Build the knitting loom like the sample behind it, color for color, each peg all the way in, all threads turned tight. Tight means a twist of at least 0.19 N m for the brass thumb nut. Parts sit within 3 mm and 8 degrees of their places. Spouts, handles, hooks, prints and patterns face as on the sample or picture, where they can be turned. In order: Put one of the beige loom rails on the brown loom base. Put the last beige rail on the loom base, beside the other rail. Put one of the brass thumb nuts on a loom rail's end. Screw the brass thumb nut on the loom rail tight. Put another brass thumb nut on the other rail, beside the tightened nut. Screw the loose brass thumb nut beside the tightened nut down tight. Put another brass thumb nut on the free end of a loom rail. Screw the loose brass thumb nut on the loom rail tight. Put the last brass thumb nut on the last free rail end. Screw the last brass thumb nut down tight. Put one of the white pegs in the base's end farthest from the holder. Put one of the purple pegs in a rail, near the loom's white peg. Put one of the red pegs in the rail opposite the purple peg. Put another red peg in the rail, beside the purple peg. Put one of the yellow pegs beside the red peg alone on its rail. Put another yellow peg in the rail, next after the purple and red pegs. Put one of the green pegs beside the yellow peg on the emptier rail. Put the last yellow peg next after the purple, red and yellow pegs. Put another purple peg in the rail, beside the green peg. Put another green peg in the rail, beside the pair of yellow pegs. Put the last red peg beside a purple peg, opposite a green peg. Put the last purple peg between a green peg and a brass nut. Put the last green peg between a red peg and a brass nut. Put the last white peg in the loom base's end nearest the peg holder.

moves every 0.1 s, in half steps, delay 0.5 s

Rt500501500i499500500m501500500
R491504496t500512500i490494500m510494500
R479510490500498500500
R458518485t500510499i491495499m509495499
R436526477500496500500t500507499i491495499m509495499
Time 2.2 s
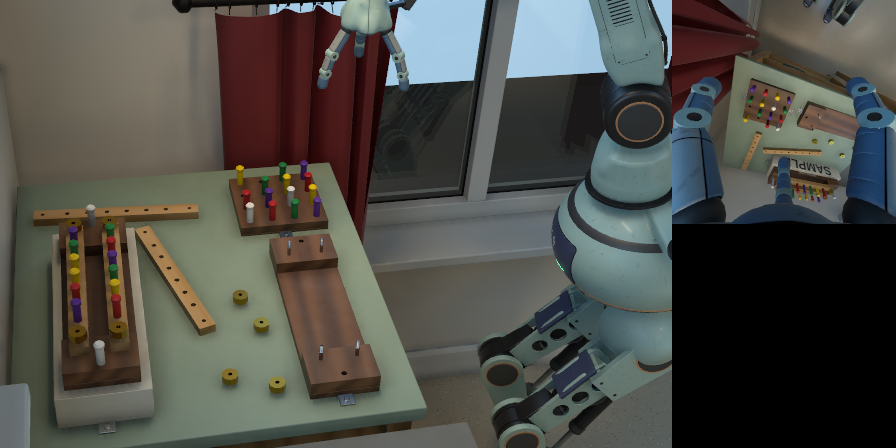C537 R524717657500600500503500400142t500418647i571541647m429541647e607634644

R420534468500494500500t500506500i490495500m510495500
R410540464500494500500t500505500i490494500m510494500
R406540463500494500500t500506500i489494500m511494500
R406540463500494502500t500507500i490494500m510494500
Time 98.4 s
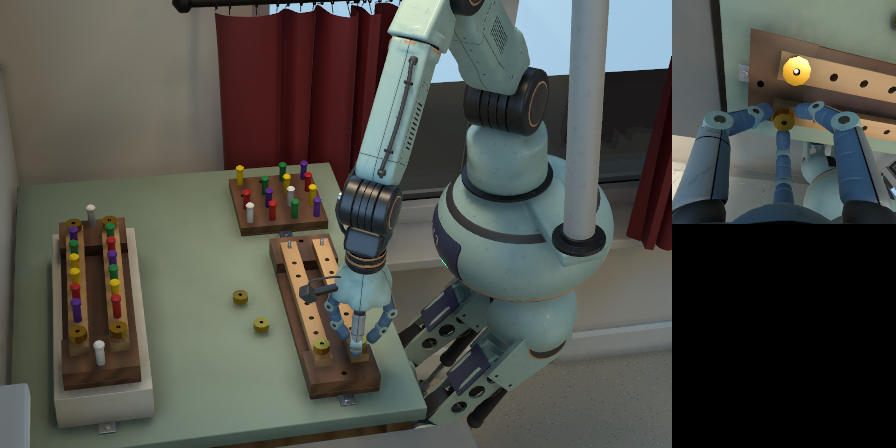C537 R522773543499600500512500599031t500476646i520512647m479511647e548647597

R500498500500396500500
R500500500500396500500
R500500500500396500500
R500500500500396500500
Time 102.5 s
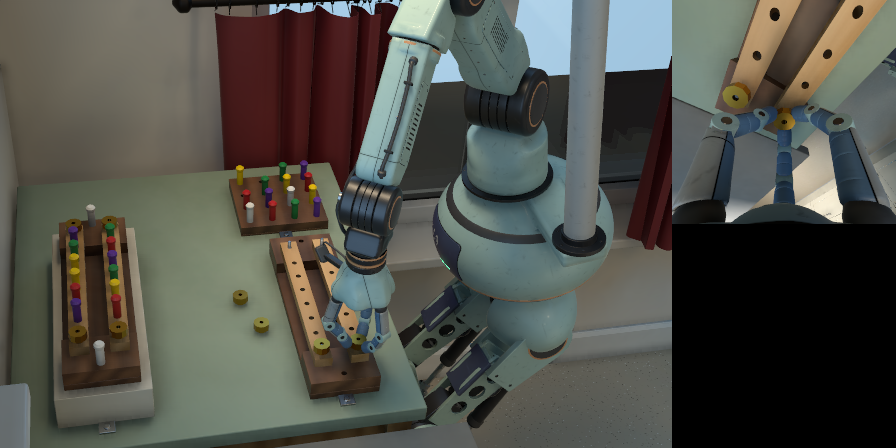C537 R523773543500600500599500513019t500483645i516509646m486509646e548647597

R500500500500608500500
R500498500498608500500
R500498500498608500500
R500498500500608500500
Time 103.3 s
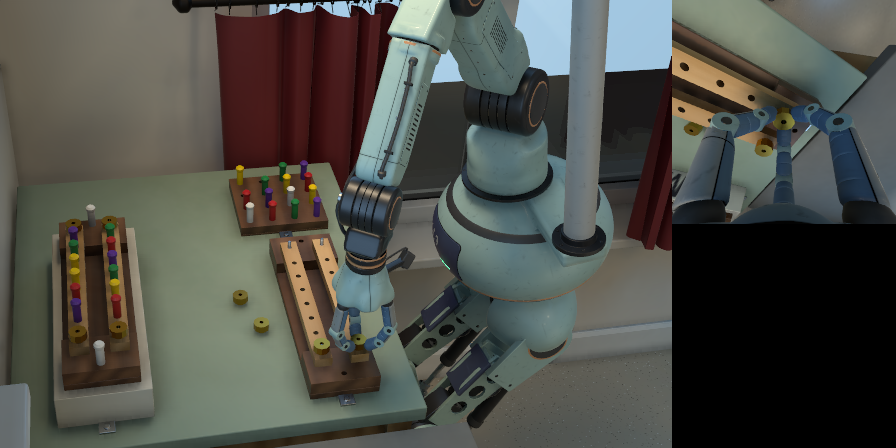C537 R522773543499600500509500400019t500483646i515509646m485508646e548647597

R500498498498608500500
R500498500500610500500
R500500498500596500500t500509496i489493494m511492494
R500498498500576500500t500499500i499500500m501500500
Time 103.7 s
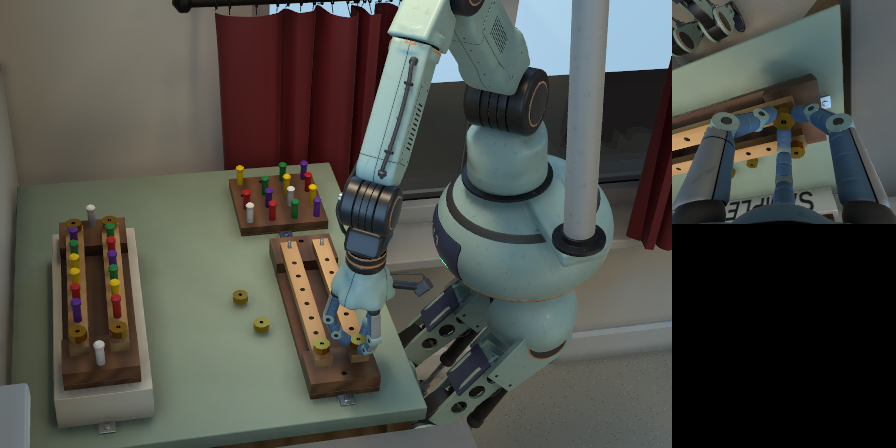C537 R522773543499600500434499425019t500483646i515509646m485508646e548647596

R500498498498548500500t500498500i502501500m499501500
R500500498498520500500t500496500i503502500m497502500
R500500500500494500500t500493500i507504500m494503499
R500500500500470500500t500493500m493504499
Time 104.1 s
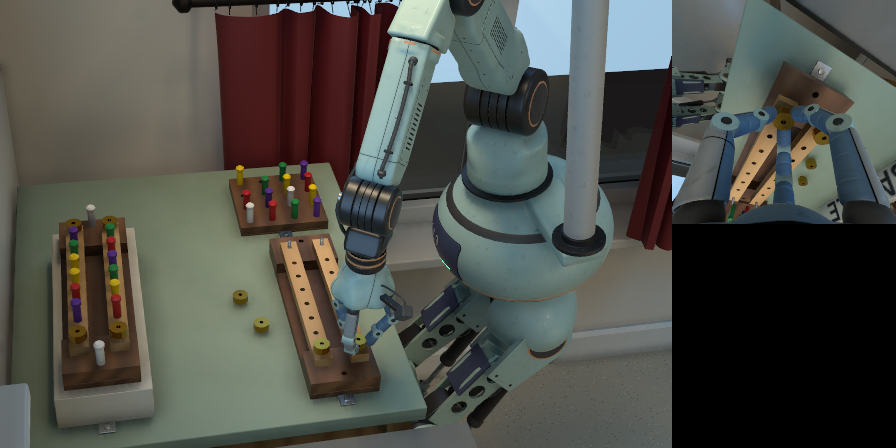C537 R522773543500600500401499485019t500483646i515509646m485508646e548648596

R500498500500442500500i505502500m495503500
R500498502500418500500
R500500500500404500500
R500500500500400500500
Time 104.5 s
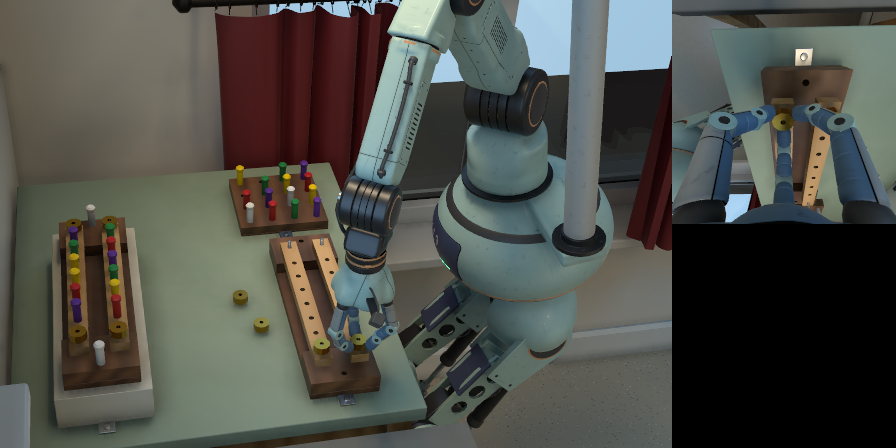C537 R522773543500600499406500533023t500480646i516510646m483510647e548647597

R500500500502398502500
R500498500500398502500
R502498500500398500500
R500500500500398500500
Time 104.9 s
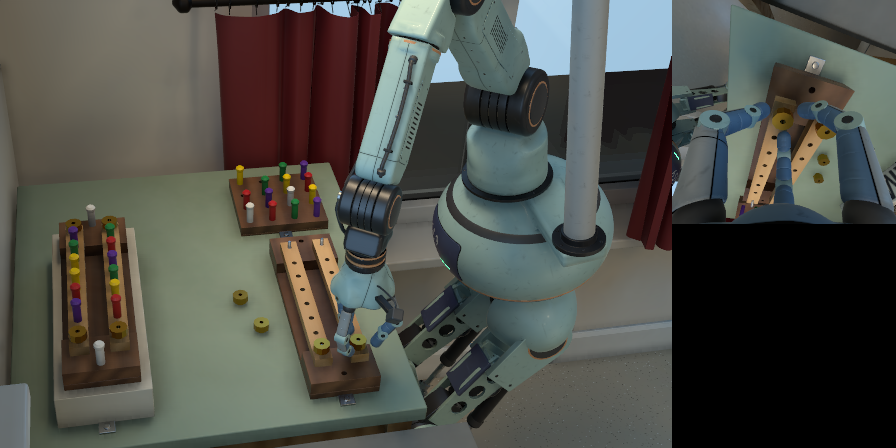C537 R522773543500600499400500503038t500473646i522513646m476513646e548647597

R500502500502398500500
R500502500502400500500
R500500500500400500500
R500500500500398500500
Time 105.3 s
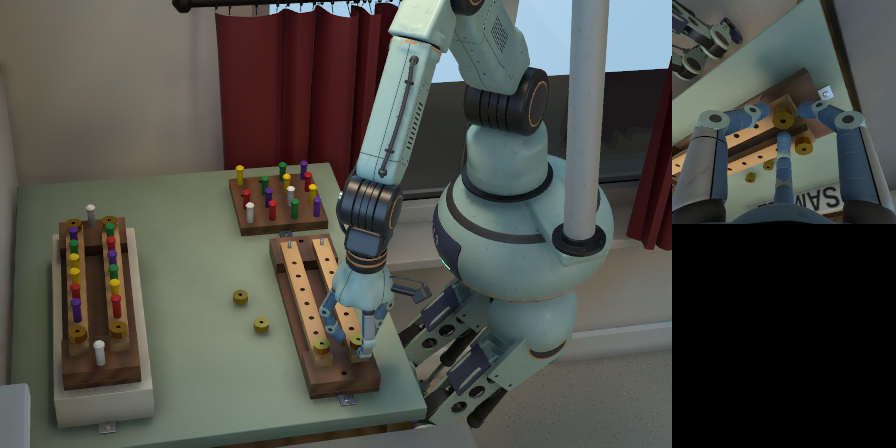C537 R522773543499600499432499427038t500473646i523513646m476514646e548647597

R500500500500398500500
R500502500500398500500
R500502500500398500500
R500500500500398500500
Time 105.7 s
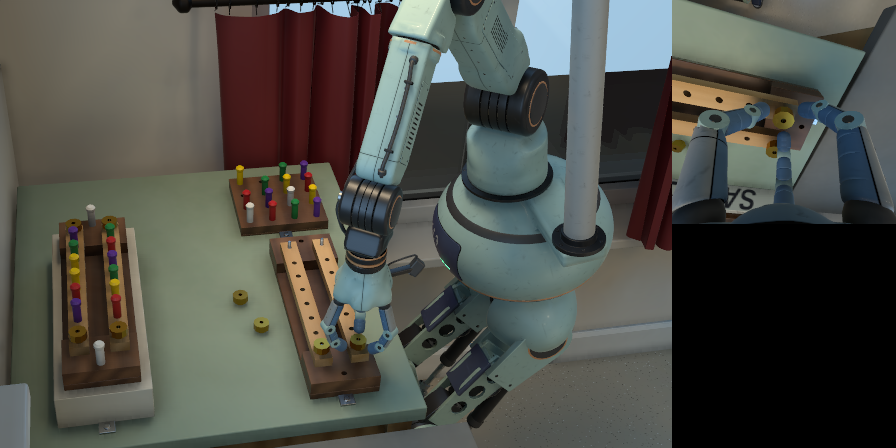C537 R522773543500600500500500400038t500473646i523513646m476514646e548647597

R500500500500400502500t500510500i491495500m510494500
R500500500500400502500
R500500500500408500500t500505501i496498500m504498500
R500500500500426500500t500504499i493496497m506496497
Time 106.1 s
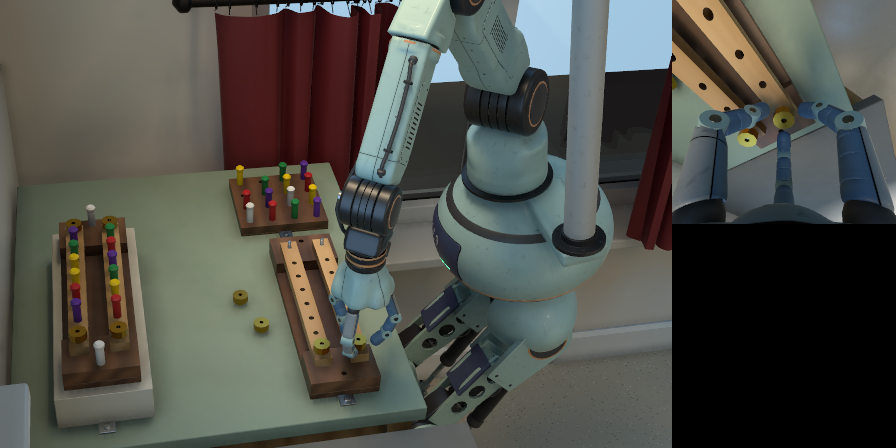C537 R522773543500600499569500428038t500473646i523513646m476514646e548647597

R500500500500450500500t500511495i485491492m514492492
R500500500t500517491i477486486m522488486
Rt500513493i481488488m519491489
R500498500500500500500t500509495i486490491m515494492
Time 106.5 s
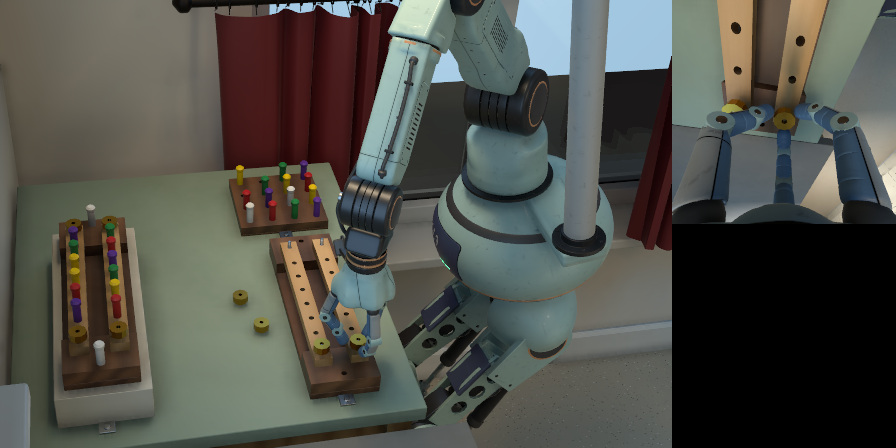C537 R522773543499600500600501495025t500480646i518510647m482510647e548647597

Rm515495492
R498500500500512500500t500513493i482488488m519493489
R498500500500532500500t500514493i481488488m520492489
R500500500500558500500t500515492i479487486m521491487
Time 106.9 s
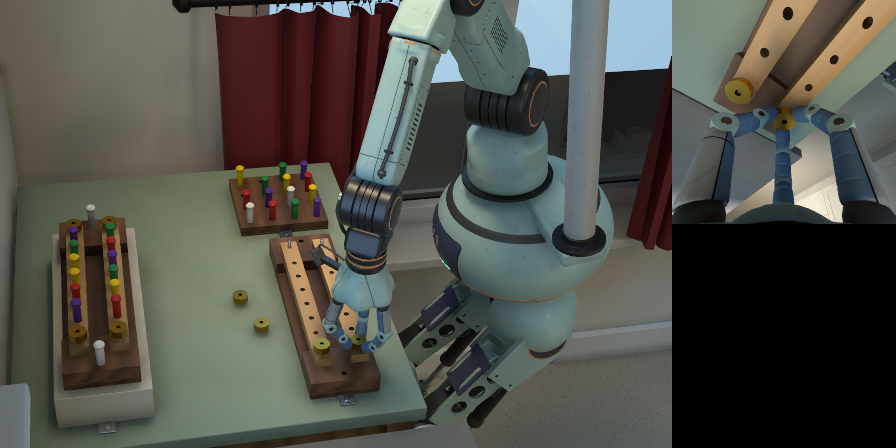C537 R523773543500600500594500533019t500483646i515510646m484507645e548647597

R500500500500588500500t500517491i476485483m524489485
R500500500500606500500t500513493i480488487m519491489
R500500500500610500500t500516492i477487485m522490487
R500500502500612500500t500518490i474485482m524488484
R500500502500610500500t500521488i471484479m527487481
